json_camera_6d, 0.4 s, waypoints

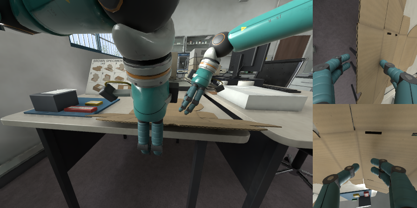R 105 13 396, -44 86 27, -13 23 -96, 26, tips 0 -22 146, 12 22 147, -12 22 147. L -2 62 252, 5 69 72, 11 -72 68, 70, tips 0 44 146, 12 -43 147, -12 -43 147. Base. Head 7 18. Camera 184, 0 -95 -31
{"right": {"position": [0.105, 0.013, 0.396], "rotation": [0.890, 0.457, -0.010, -0.131, 0.234, -0.963], "gripper": 0.026, "thumb": [0.000, -0.022, 0.146], "index": [0.012, 0.022, 0.147], "middle": [-0.012, 0.022, 0.147]}, "left": {"position": [-0.002, 0.062, 0.252], "rotation": [-0.993, -0.043, 0.114, 0.109, -0.723, 0.682], "gripper": 0.070, "thumb": [0.000, 0.044, 0.146], "index": [0.012, -0.043, 0.147], "middle": [-0.012, -0.043, 0.147]}, "base": [0.000, 0.000, 0.000], "head": [0.119, 0.320]}

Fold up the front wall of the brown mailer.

{"right": {"position": [0.092, 0.050, 0.389], "rotation": [0.813, 0.582, 0.012, -0.116, 0.182, -0.976], "gripper": 0.025, "thumb": [0.000, -0.022, 0.146], "index": [0.012, 0.020, 0.147], "middle": [-0.012, 0.021, 0.147]}, "left": {"position": [0.001, 0.099, 0.261], "rotation": [-0.993, -0.046, 0.112, 0.106, -0.787, 0.607], "gripper": 0.070, "thumb": [0.000, 0.044, 0.146], "index": [0.012, -0.042, 0.147], "middle": [-0.012, -0.043, 0.147]}, "base": [0.000, 0.000, 0.000], "head": [0.118, 0.318]}
